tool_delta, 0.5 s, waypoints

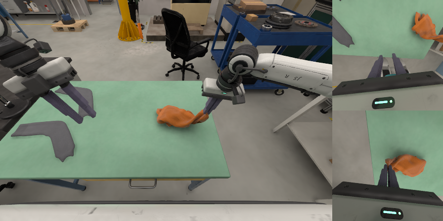R 183 425 335, -8 99 12, -99 -9 13, 4. L -262 319 230, 28 95 -13, 91 -22 36, 35. Base. Head 0 52. Camera 704, 0 78 62, 100 0 0

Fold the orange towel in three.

R499528412505496470501 L490520492476483469500 B500500500 E499500
